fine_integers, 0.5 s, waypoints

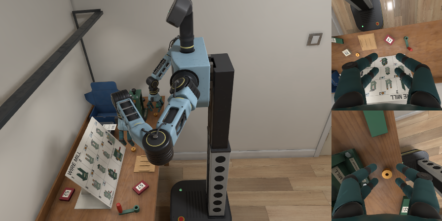R 284 -384 856, 0 1 -100, -96 27 0, 40, tips 19 -28 131, 19 28 131, -19 28 131, -19 -28 131. L 330 236 1140, -1 0 -100, 16 99 0, 37, tips 19 27 131, 19 -26 131, -19 -26 131, -19 26 131. Base. Camera 77 1053 1897, 8 -80 -59, -100 -3 -8
28385,-38371,85578,-18917,25051,71,3959,1867,-2818,13117,1857,2761,13092,-1857,2783,13103,-1857,-2791,13112,32988,23569,114042,-2544,-31254,-53,3699,1857,2671,13132,1857,-2648,13108,-1857,-2627,13144,-1857,2638,13094,0,0,0

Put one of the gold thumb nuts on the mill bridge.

28385,-38371,82178,-18816,25131,-30,3998,1867,-2833,13140,1857,2791,13097,-1857,2777,13113,-1857,-2820,13116,32892,23536,114121,-2543,-31252,-44,3732,1857,2674,13129,1857,-2612,13081,-1857,-2660,13150,-1857,2563,13142,7,-16,-1
